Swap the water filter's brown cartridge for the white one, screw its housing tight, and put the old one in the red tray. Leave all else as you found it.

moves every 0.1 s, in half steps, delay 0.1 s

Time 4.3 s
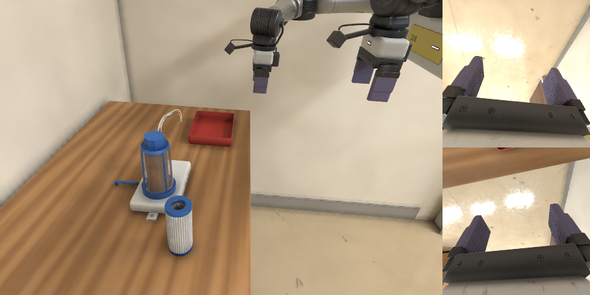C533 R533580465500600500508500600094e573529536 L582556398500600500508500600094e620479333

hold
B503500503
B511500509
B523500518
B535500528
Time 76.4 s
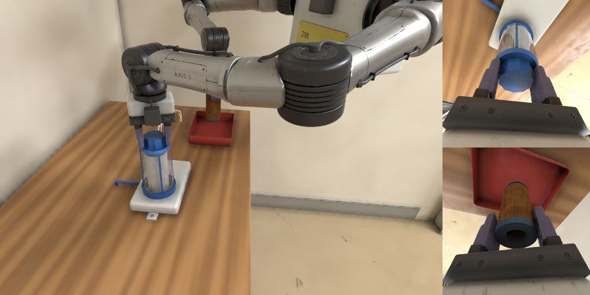C533 R497597485500600500462500593053e477535562 L465591394500600500599500516049e535537353

L500500500500608500500
L500500500500610500500
L500500500500610500500
L500500500500606500500
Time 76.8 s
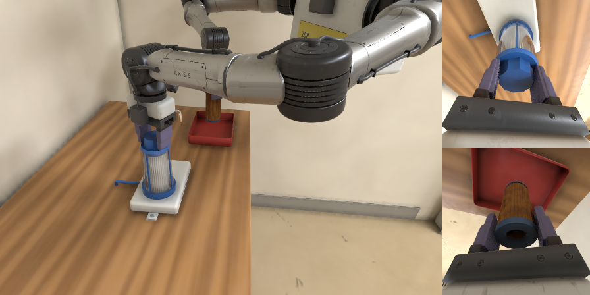C533 R497597485500600500462500593053e477535562 L465591394500600500581500441049e535535353

L500500500500590500500e498490500
L500500500500574500500
L500500500500558500500
L500500500500546500500
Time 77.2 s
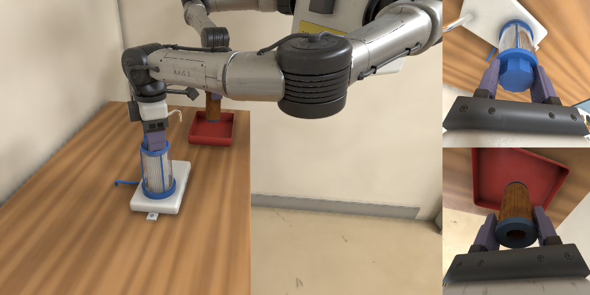C533 R497597485500600500462500593053e477535562 L465591394500600500532500405049e535534353

L500500500500534500500
L500500500500528500500
L500500500500518500500
hold
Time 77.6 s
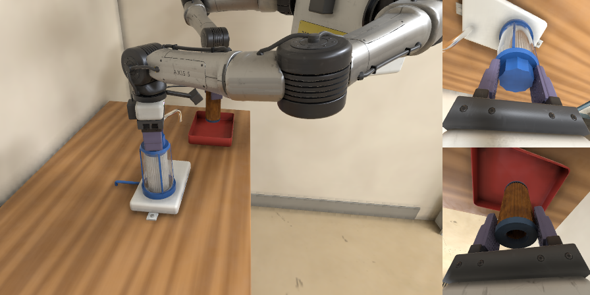C533 R497597485500600500462500593053e477535562 L465591394500600500512500401049e535534353

hold
R500518500 L500500500500506500519
R500538500
R500548500
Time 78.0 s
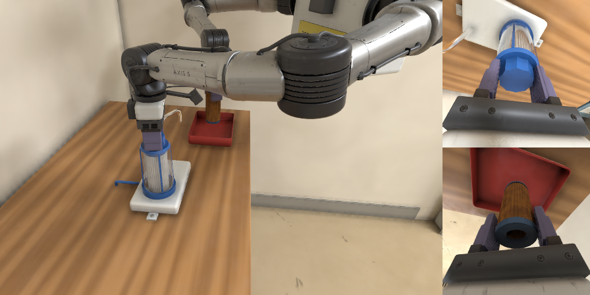C533 R497600485500600500462500593053e477536562 L465591394500600500511500401048e535534353

R500544500
R500532500
R500522500
hold
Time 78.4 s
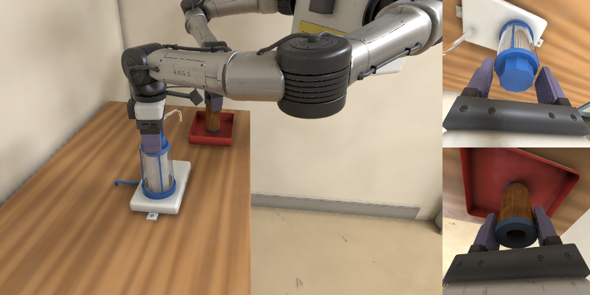C533 R497608485500600500462500593053e477541561 L465591394500600500509500400067e535534353

R500502500
hold
hold
R500502500500500500518
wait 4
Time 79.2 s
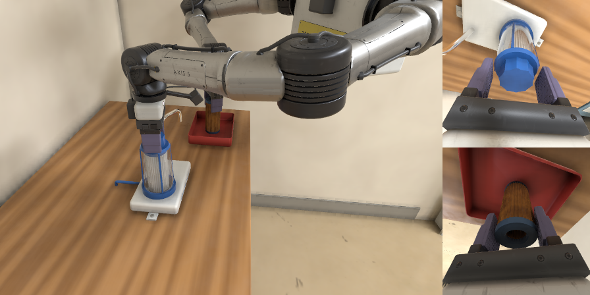C533 R497609485500600500462500593057e477541561 L465591394500600500509500400067e535534353

hold
hold
hold
R500486500500500500523 L500488500500500500527
R500462500e494472501 L500468500
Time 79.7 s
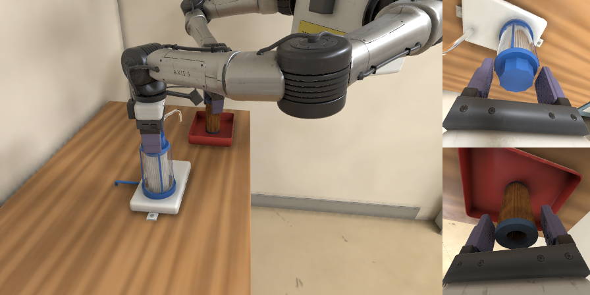C533 R497609485500600500462500593071e477542561 L465591394500600500509500400067e535534353

R500432500 L500440500
R498404500 L498412500
R500402500 L498408500e499450496
R500418500 L500426500e498454498
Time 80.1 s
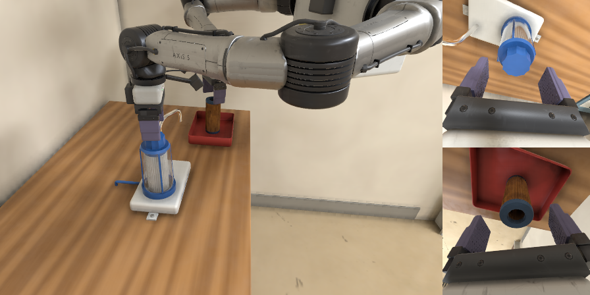C533 R497596485500600500462500593094e476534562 L465579394500600500509500400084e535529352

R500448498 L502456500
R500478500 L502480500
hold
hold
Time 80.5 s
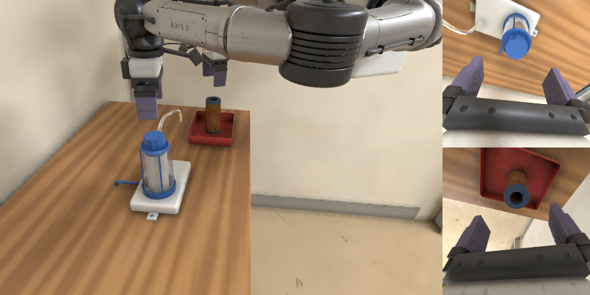C533 R497584485500600500462500593094e476527563 L465568394500600500509500400094e535522351

R500500500
hold
hold
hold
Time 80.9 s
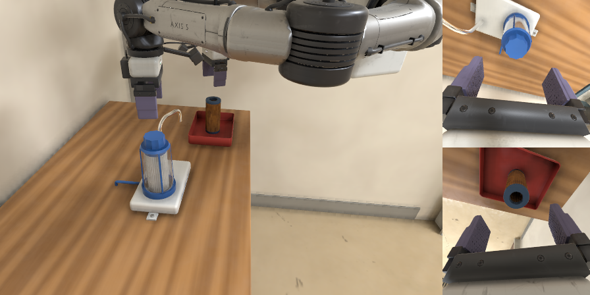C533 R497584485500600500462500593094e476527563 L465568394500600500509500400094e535522351

hold
hold
hold
hold
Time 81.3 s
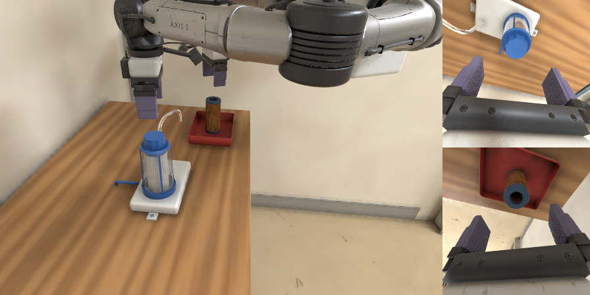C533 R497584485500600500462500593094e476527563 L465568394500600500509500400094e535522351

done
